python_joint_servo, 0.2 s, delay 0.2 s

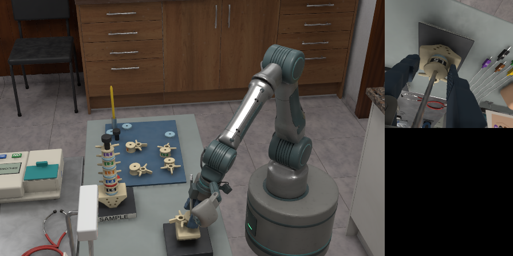R joints -46 13 108 -17 48 55, 437 338 953, 30 0 -95, 0 100 0, 61. Torso joints 34. Base. Camera 615 1538 2044, -12 -84 -53, -99 14 0
arm.servo_j([-0.794, 0.223, 1.879, -0.294, 0.842, 0.967])
arm.gripper.move(0.061)
torso.move(0.034)
base.move(0.000, 0.000, 0.000)

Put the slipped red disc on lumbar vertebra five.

arm.servo_j([-0.798, 0.228, 1.871, -0.294, 0.846, 0.970])
